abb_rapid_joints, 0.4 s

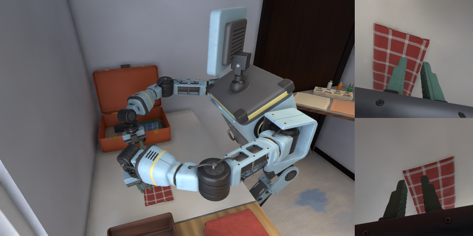R joints 125 21 -106 68 113 -81 -46, 592 -124 92, -17 14 -98, -99 0 17, 24. L joints 118 24 -92 68 101 -90 -45, 592 141 93, -17 -11 -98, 99 0 -17, 24. Torso joints 370. Base. Camera 584 747 773, -20 -84 -50, -97 25 -3
T_ROB_R: MoveAbsJ [125.4,21.1,-105.5,67.6,112.8,-81.2,-46.3], vmax, fine, tool0;
T_ROB_R: g_MoveTo 23.7;
T_ROB_L: MoveAbsJ [118.4,23.7,-92.0,68.4,101.3,-89.5,-45.1], vmax, fine, tool0;
T_ROB_L: g_MoveTo 23.7;
Set_torso [370.0];
Set_base [0.0,0.0,0.0];

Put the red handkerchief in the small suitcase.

T_ROB_R: MoveAbsJ [124.8,18.0,-104.2,61.9,111.8,-83.8,-56.4], vmax, fine, tool0;
T_ROB_R: g_MoveTo 49.7;
T_ROB_L: MoveAbsJ [118.4,29.8,-91.3,81.5,100.1,-85.5,-29.8], vmax, fine, tool0;
T_ROB_L: g_MoveTo 49.7;
Set_base [-0.2,0.0,0.0];
